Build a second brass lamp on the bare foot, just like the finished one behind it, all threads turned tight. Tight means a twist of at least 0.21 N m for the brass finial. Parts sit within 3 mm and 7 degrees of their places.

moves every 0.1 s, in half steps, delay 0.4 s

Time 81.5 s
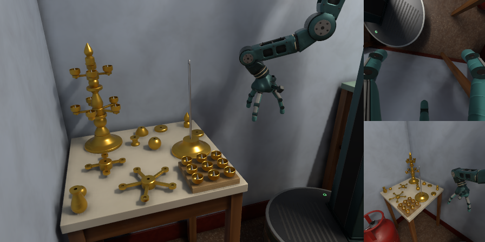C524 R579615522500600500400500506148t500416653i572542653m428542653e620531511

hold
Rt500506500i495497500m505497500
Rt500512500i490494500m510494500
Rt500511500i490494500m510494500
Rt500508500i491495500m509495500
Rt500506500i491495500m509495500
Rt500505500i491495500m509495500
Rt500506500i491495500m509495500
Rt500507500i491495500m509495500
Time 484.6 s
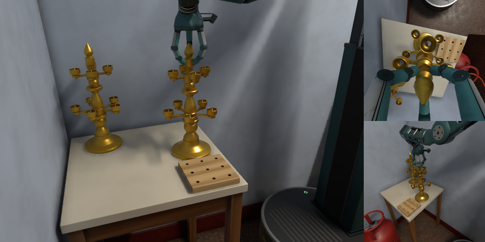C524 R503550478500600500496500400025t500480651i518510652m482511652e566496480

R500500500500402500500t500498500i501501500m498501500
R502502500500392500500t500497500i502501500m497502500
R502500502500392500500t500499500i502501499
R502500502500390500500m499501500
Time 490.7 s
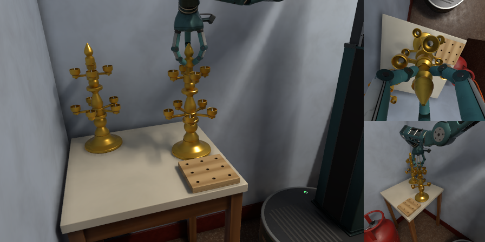C524 R503550478499600500497500400024t500479651i517510651m483510651e566495480

R500498504498490500500t500500499i499500500m501500500
R500498504498470500500t500499500i501500500m499500500
R500496502500446500500t500499500i501501500m499500500
R500498502500420500500t500498500i501500499m499501499
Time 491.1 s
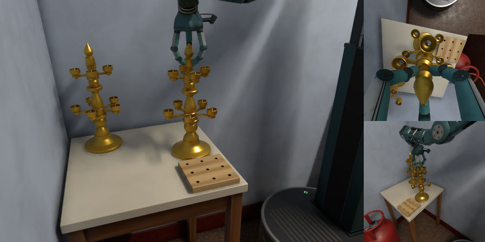C524 R503550478500600500497500400025t500479651i517510651m482510651e566495480

R500498500498400500500i500500499m499501499
R502500500498392500500t500498500
R500500502500392500500t500500499
R500502502500390500500t500501500
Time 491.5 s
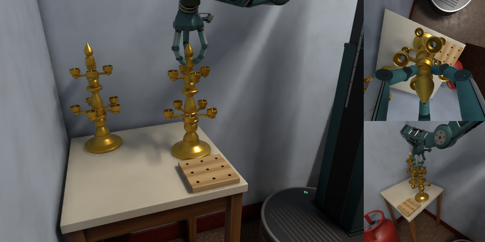C524 R503549478500600500539500408030t500476651i520512651m480511651e571502481

R500500500500394502500
R500500502500418502500
R500500502500444502500t500499501i501501501m498501501
R500500500500472500500t500499500
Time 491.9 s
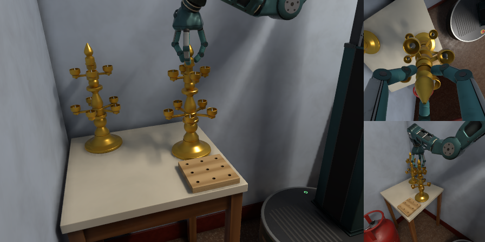C524 R503549478501600500592499461031t500476651i520512651m479512651e579512486

R500500500500490500500t500499500i501501500
R500500500t500499500i501501500
Rt500498501i502501501m499501501
Rt500498501i502501501
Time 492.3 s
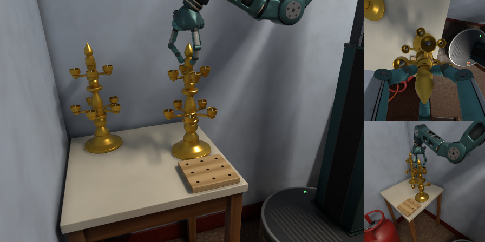C524 R503549478500600500600500495033t500476652i521512652m478513652e581515490

Rt500498501
R500500500500502500500t500505500i496498500m505497500
R500500500500504500500t500511500i491495500m510494500
R500500500500518500500t500503499i496498499m505497498
R500500500500542500500t500509496i488493494m513492493
R500504500500568498500t500515491i480489487m521488486
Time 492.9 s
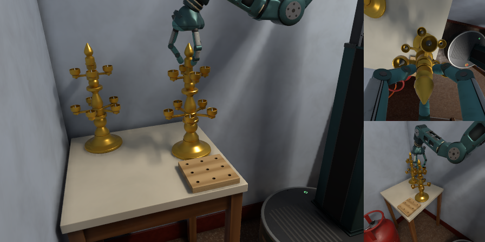C524 R503549478500600500600500495037t500473652i523513652m477513653e581515490

R500504500500592498500t500517491i480488487m522487486
R500502500500606500500t500516492i481489489m521488488
R500504500502612500500t500515493
R500504502502600500500m520488488
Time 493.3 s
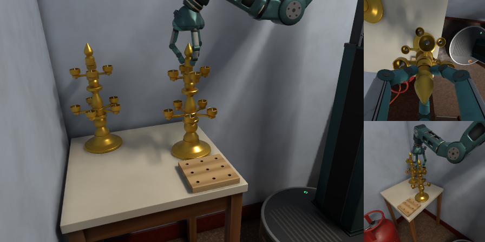C524 R503550478500600500597500476026t500479652i518510652m481511652e580514488

R500504502500574500500t500516492i480488488m522487487
R500504502500544500500t500519491i477487486m524485485
Rt500521489i475485483m527484482
Rt500522488i473484482m528483480
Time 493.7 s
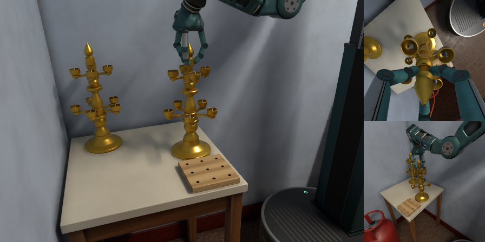C524 R503550478500600500555500416025t500479651i517510651m482511652e573506482

hold
Rm528483481
R500504502500506500500
R500504502500514500500
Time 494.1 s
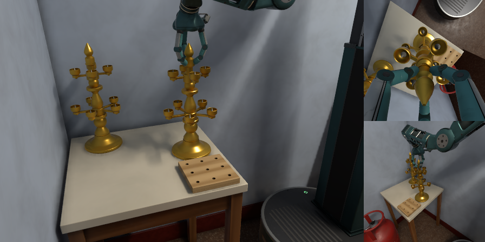C524 R503550478500600500531500405024t500480651i517510651m482510651e571503481

R500504502498526500500
R500504502498540500500
R500504502500544498500
R500504500500536498500
R500504500500522500500
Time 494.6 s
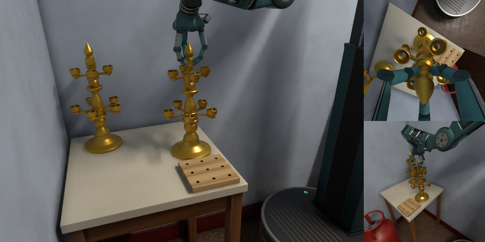C524 R503550478500600500521500402024t500480651i517510651m482510651e570501480

hold
hold
hold
R500502500498496500500t500516492i479488487m521487487
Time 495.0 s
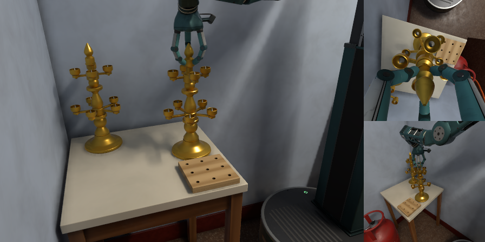C524 R503550478500600501498501400024t500480651i518510651m482510651e566495480

R500500500498490500500t500506498i492495497m508495497
R500498500498472500500t500499500i500500501m499500500
R502496500500448500500t500499500i501500500
R502498500500420500500t500499499i501500499m499501499
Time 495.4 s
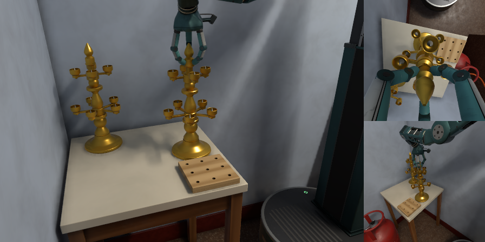C524 R503550478500600501496501400024t500480651i518510651m482510651e566495480

R500498500500402500500t500498499i501501499m499501499
R500498502500394500500
R500498502500392502500t500499500
R500502502500390502500
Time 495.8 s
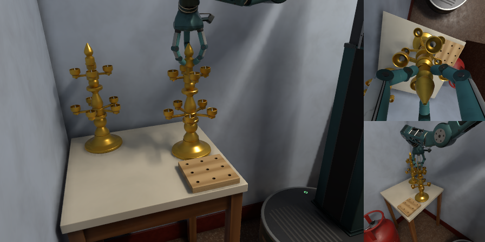C524 R503550478500600500522500403029t500478651i520511652m480512652e571503481

R500502500500396500500
R500500500500418500500i501501500m499501500
R500498500500444500500t500499501i502501501m498501501
R500500502500470500500t500498501i503501501
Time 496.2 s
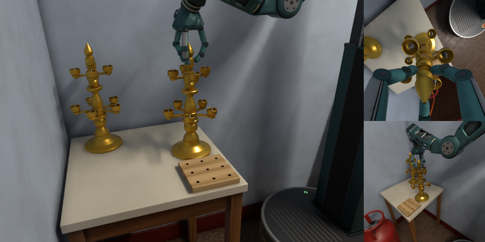C524 R503549478500600500588500453032t500476651i521512651m479512651e579513486

Rt500497501m498501501
hold
hold
R500500500498504500500t500502500i498499500m502499500
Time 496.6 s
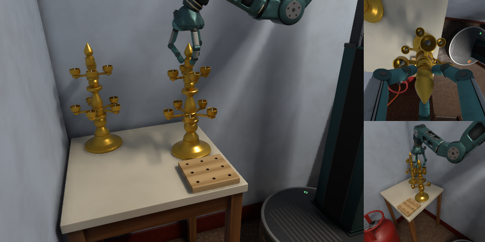C524 R503549478500600500600500494034t500475651i522513652m478513652e581515490

R500500500500510500500t500507500i493496500m507496500
R500502500500526500500t500511500i490494500m510494500
R500502500500544500500t500503500i498499500m502499500
R502506500500566500500t500505497i492496495m509495495
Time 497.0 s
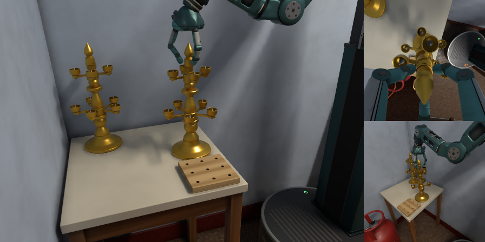C524 R503549478500600500600500495037t500473652i523513652m477513652e581515490

R502508498500578500500t500512493i484491489m518490489
R500504498500568500500t500516491i479488486m523487485
R498502500502548500500t500518490i477487485m524486484
R496502502502526500500t500522488i476486484m525486483
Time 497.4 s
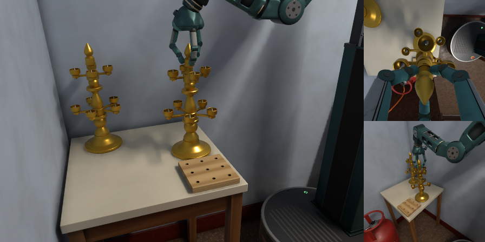C524 R503550478500600500591500459026t500479652i518510651m481511652e580514488

Rt500523488i475485483m526485483
hold
hold
R496500502500514500500
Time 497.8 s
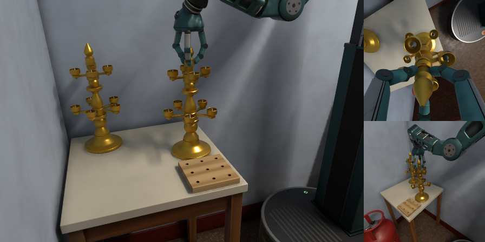C524 R504551478500600500576500435024t500478651i517510650m483510651e578511484

R496500502500526500500
R496500502500532500500
R496500502500530500500
R496500504500520500500
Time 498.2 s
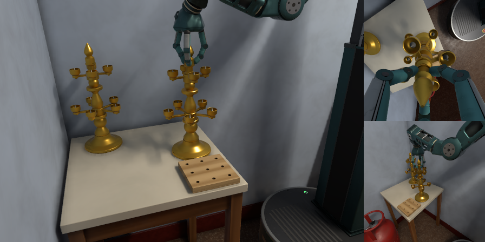C524 R504550478500600500572500431024t500478651i516509650m483510651e578511484

Ri476485484m525485484
Ri476485484m525484483
Ri476485484m525484484
Rt500518492i481488489m519488489
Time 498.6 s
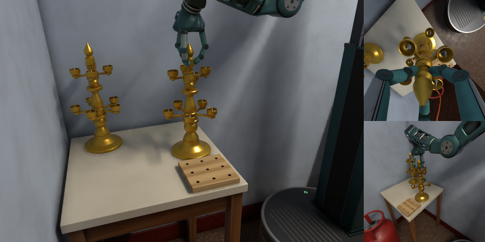C524 R504551478500600500561501420024t500478651i516509650m483510651e576508483

R496496504t500506498i493496497m507496497
R498492504t500499500i501500500m499500500
Rt500499500
R498496504498502500500t500499499i501501499m499500499
R498496502t500498499i501501499m499500499
Rt500497500i502501500m498501500
